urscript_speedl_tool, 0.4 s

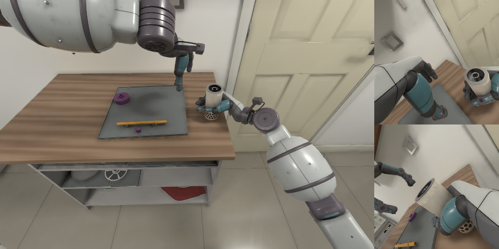R 51 427 516, -98 21 0, 0 0 100, 0, tips 21 43 150, 29 67 151, 6 57 148. L -14 310 541, 1 99 17, -25 17 -95, 85, tips 21 -6 153, 30 -111 154, 6 -111 154. Camera 484, 0 72 69, 100 0 0

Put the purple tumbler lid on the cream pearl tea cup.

speedl(in_tool([-0.002, 0.003, -0.001, 0.01, 0.02, 0.06]), a=5) # right
rq_move(255) # right
set_thumb([0.000, 0.000, 0.000]) # right
set_index([0.000, 0.000, 0.000]) # right
set_middle([0.000, 0.000, 0.000]) # right
speedl(in_tool([-0.215, 0.013, 0.072, 0.11, -0.06, -0.18]), a=5) # left
rq_move(73) # left
set_thumb([0.000, 0.000, 0.000]) # left
set_index([0.000, 0.000, 0.000]) # left
set_middle([0.000, 0.000, 0.000]) # left
